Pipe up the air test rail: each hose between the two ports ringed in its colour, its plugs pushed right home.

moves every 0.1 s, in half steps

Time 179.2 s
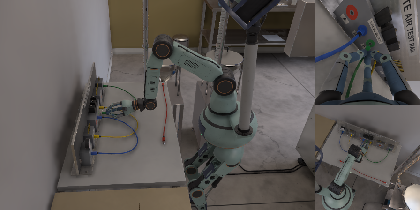C534 R431735578403524493481452586000t500491646i502503646m491506646e507635580

R494502499
R496500499
R498500500
R498500500t500504498i494495496
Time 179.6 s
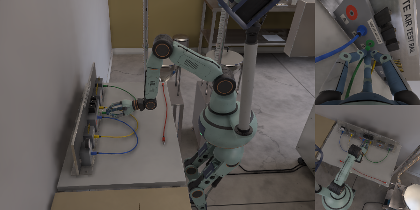C534 R431735578403524493481452586000t500491646i502503646m490506646e507634580

R498500500501500504500t500499499i501499498m503498498
R498502500502500508500t500491500i511505500m495503500
Rt500487500i517509500m490505500
Rt500488501m490505501
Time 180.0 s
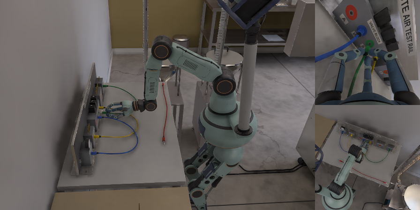C534 R431735578403521493483451585013t500483646i510506646m487508646e506636580

Ri510506501m491505501
Rt500498500m493504501
hold
hold
hold
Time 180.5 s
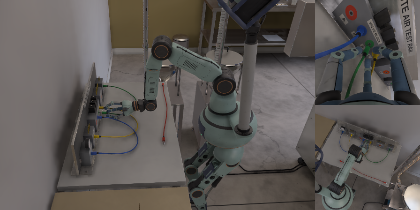C534 R431735578402521493483451585031t500477646i519512646m478513647e506636580

R500504500m499500500
R498510502
R498510502m500499500
R500506502
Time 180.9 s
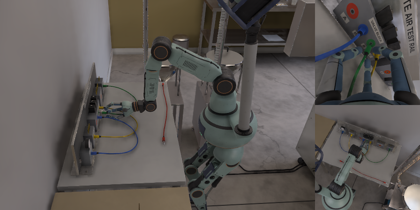C534 R431736578403521493483451585031t500477646i519512646m478513647e506638580

R500502500m501499500
hold
hold
Rt500510500i492495500m509495500
Rt500513500i491495500m508495501
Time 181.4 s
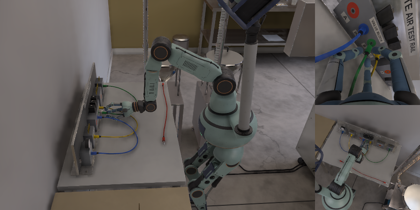C534 R431737578403521493483451585027t500479646i519511647m481511647e506638580

Ri492495500m509495500
Rm507496499
Rt500503500
Rt500504500i497498500m506497499
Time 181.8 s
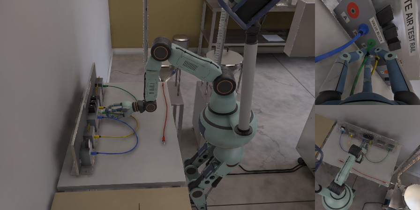C534 R431737578402521493483451585009t500489647i512507647m489507648e506638580

Rt500505499i496497499m508496498
Rt500505498i494497498m510494496
Rt500506497i493496497m512493494
Rt500506496i492496496m513492493
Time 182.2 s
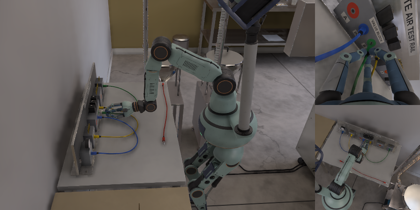C534 R431737578402521493483451585007t500490648i511506648m490506648e506638580

Rt500506495i491496494m513492491
hold
hold
R500498500
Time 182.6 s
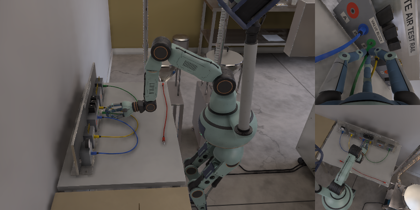C534 R431737578402521493483451585007t500489646i511505646m491505647e506638580

R500494500
R500492498
R498494498
R496498499
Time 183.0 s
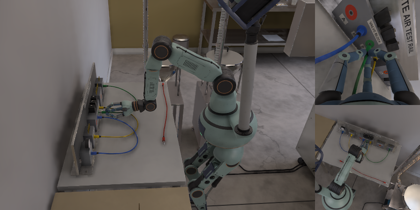C534 R430735578402521493483451585005t500489646i509505645m491505647e506637580

R494500499t500502501i502501503m500499500
Rt500503501i503502504
R496500499t500505501m501499500
Rt500507499i505502504m503498499
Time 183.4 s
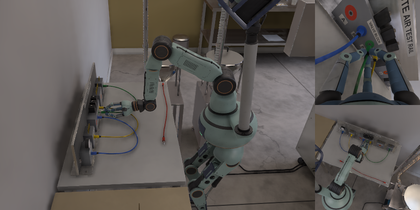C534 R430735578402521493483451585008t500489648i511507648m490506648e506637580

Rt500507497m505497498
Rt500506495i501499499m506496496
hold
Rt500502499i493496496m503497498
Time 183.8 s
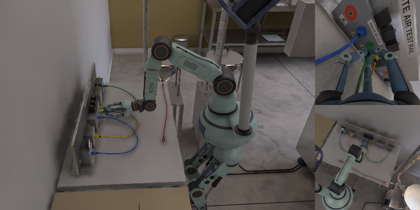C534 R430735578403521493483451585008t500491646i514507649m490507647e506637580

Rt500514494i478488488m516490490
Rt500524485i466481475m529482477
Rt500532477i460478463m537478465
hold
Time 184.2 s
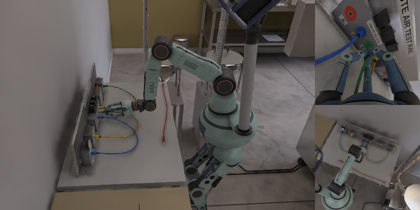C534 R430735578402520493483451585003t500492647i509504646m491506647e506637580

R496504499i463480465
R496504499
R494504499
R490504500
R485504499
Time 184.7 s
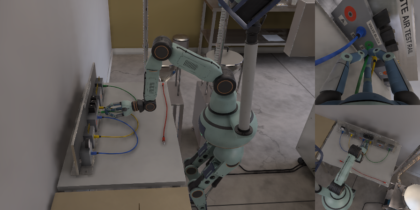C534 R430735578402520493484451585003t500492647i509504646m491506647e506637580

R483504498
R481504498
R477504499500498498500
hold
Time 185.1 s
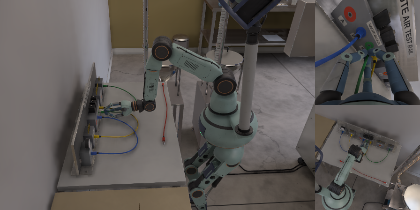C534 R429735577402520492483451585003t500492647i509504646m490506647e506637580

hold
hold
R484506500
hold
R484508500
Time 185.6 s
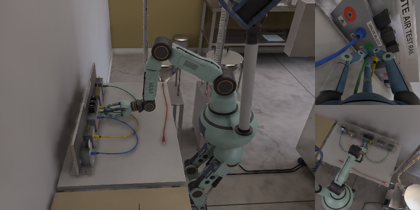C534 R429735577402520492483451585003t500492647i509504646m491506647e506638580

hold
R485508499
R485506499
R485506499
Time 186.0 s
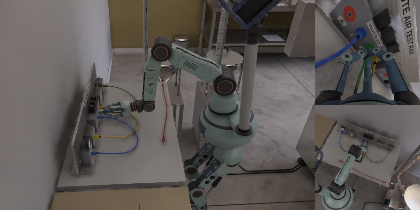C534 R428735577402519492483451585003t500492647i509504646m490506647e506638580

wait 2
R481506498
R477506499
R473504498
R475504499
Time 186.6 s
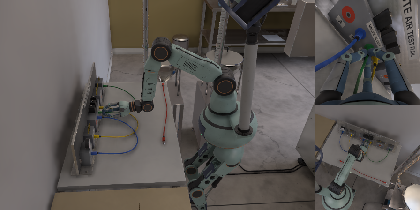C534 R426735577402519492483451585003t500492647i509504646m490506647e505638579

R477504499
R473504498
hold
R473504500
hold
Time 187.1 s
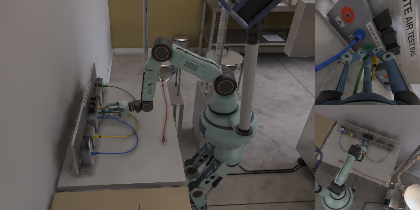C534 R426735577402520492483451585003t500492647i508504646m490505647e505638579

hold
R479504498t500528480i467482471m534481470
R487502499t500512491i483491487m519490486
R492500500t500493498i504503498m498502497
R496500499t500486500i512508501m490506500
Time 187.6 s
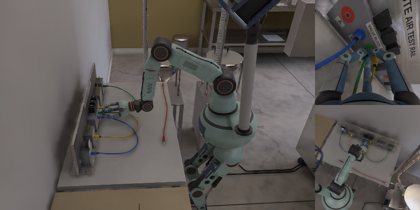C534 R426735577402520492483451585004t500491646i509503645m489505646e506638579

R500500498t500485500i513510502m489508500
Rt500486501i512509503m489508501
Rt500491500i504503501m492506501
hold
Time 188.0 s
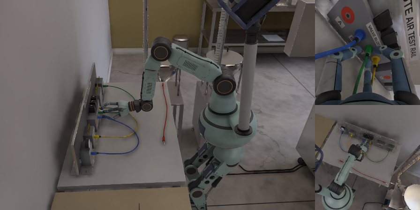C534 R425735577403521492482451585035t500474646i521513647m479512646e506638579

Rt500498501
Rt500500501i499499500
Rt500502501m499501501
Rt500503500m500500501
Rt500503500m501500501
R504488501500504500500t500503500m502499500
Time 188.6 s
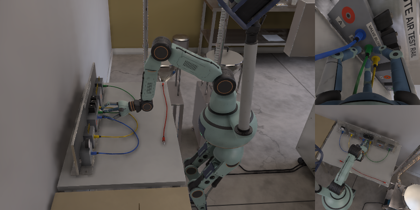C534 R426735577403521492483451585034t500475647i520512647m477513647e506637579

R513470501500508498500
R525454503497516497500t500502500m502499500
R537442508495524495500
R545452521495532495500m501499500
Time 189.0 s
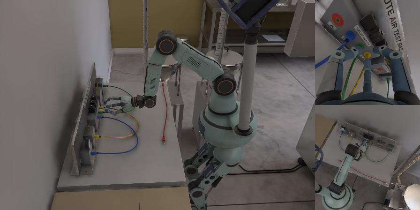C534 R432725579403523505493454588031t500477647i520512647m479512647e512627575

R551472536494536493500
R553488546494538493500
R552496552494538493500
R553500554494538493500
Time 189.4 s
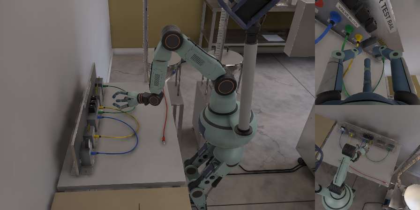C534 R443722589409529530515457589030t500477647i520512647m480512647e517620572

R553502554494538493500
R553502554494538493500
R553500554494538493500
R553500554494538493500
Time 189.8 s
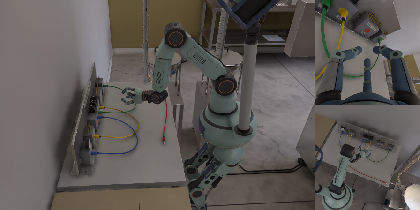C534 R455722602422535551537460584030t500477647i520512647m480512647e521616570

R553500554494538493500
R553502556494538493500
R551500556494538493500
R551500556494538491500
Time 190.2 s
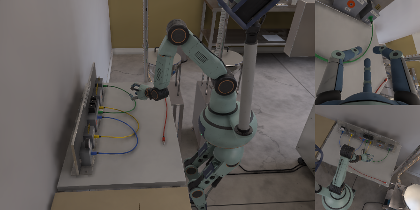C534 R466723613437540567555461574030t500477647i520512647m480512647e524613571

R551502556494538491500
R551500554494538493500
R551500554494538493500
R551500556494538493500
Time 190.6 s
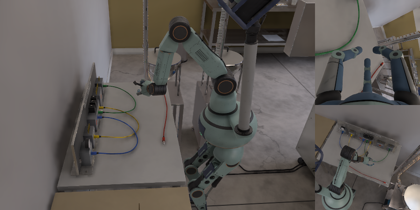C534 R479723626463547580573461556030t500477647i520512647m480512647e526610574

R551500556494538493500
R551500556494536493500
R552500558494536493500
R557500563494534493500
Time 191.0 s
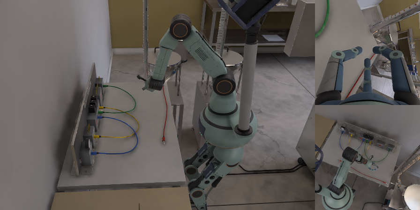C534 R490723638485552584583460539030t500477647i520512647m480512647e528609580

R566500569495530495500
R572502576497522497500
R572506578
R561524573500504498500
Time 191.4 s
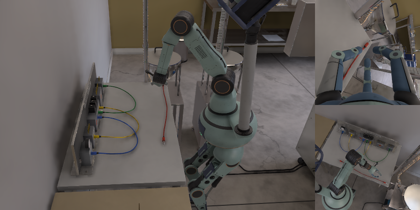C534 R507724656500554584587458527030t500477647i520512647m480512647e531608589

R545548564
R523558548500500500500
R506550529
R501532514
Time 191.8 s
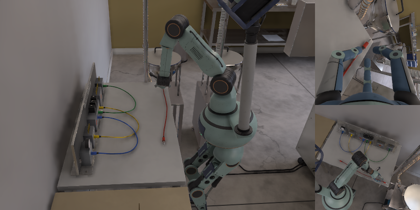C534 R511735665501555584587458527030t500477647i520512647m480512647e525616600

R501514504
R500504500
hold
hold
R500502518
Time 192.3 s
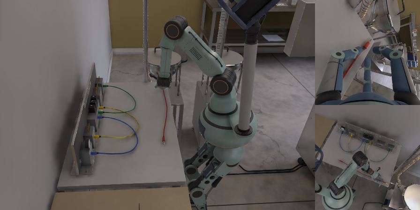C534 R511736665501554584587458527030t500477647i520512647m480512647e524617601

R500506539500502500500
R501510549
R500514547500502500500
R501520531500502500500
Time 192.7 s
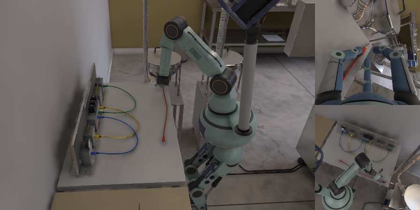C534 R511738673502554584587458526030t500477647i520512647m480512647e524620607

R501524514
R500524502
R500522500
R500514500
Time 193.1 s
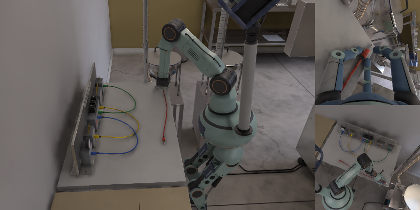C534 R512743676502554584587458525030t500477647i520512647m480512647e522625610

R500506500
Rt500498500m500499499
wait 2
Rt500497501
Rt500508501i493496500m508495501
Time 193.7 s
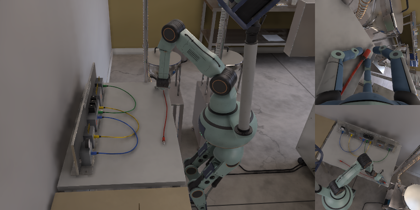C534 R511744676502554584587458525028t500479646i520511647m481511646e521625610

Rt500511502m508494501
Rm508494501
Rt500506501m508494500
Rt500506500m507493500
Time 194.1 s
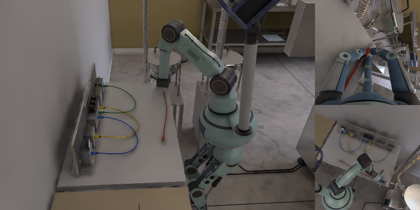C534 R511744676502554584587458525014t500487649i514508647m486509649e521625610

Rm508491499
Rm509490497
hold
hold
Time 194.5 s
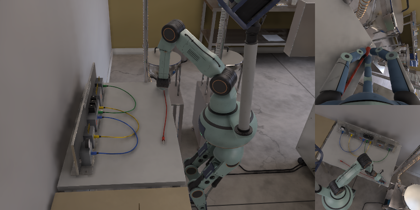C534 R512744676502554584587458525013t500487650i513508647m488509652e521625610

hold
R500496500
R500488500
R498476502
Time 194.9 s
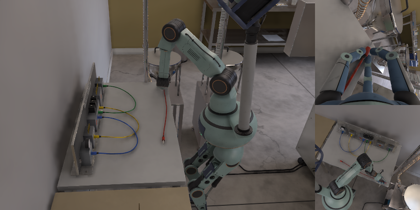C534 R512742676502554584587458525013t500486651i513508647m488509652e522624609

R498468502
R500478500
R502490500
R500498500
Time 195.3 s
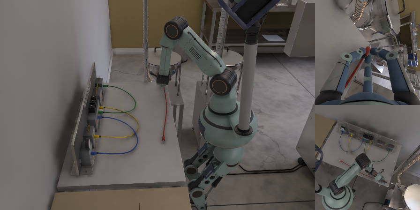C534 R511738676502554584587458525013t500486651i513508647m488509652e525620608

hold
hold
hold
R500482484
R498462464
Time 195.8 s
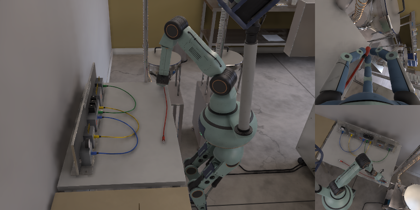C534 R511738676502554584587458525013t500486651i513508647m488509652e525619607

R479458449
R457466444
R435480445500498500500
R423492447500494500500
